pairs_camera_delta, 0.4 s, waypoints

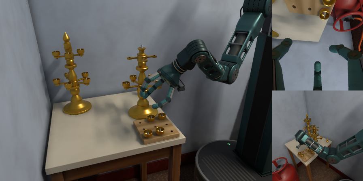R 44 26 798, -70 71 0, 6 5 -100, 82, tips 0 -78 153, 37 21 153, -24 14 153. Base. Camera 1252, -3 -91 -41

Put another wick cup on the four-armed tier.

position x=+25 y=+36 z=+17 rotation rx=+23.4 ry=-13.8 rz=-9.3 grip=-1 index index_x=+0 index_y=+0 index_z=+0 middle middle_x=+0 middle_y=+0 middle_z=+0 | base forward=+0 left=+0 turn_left=+0.0
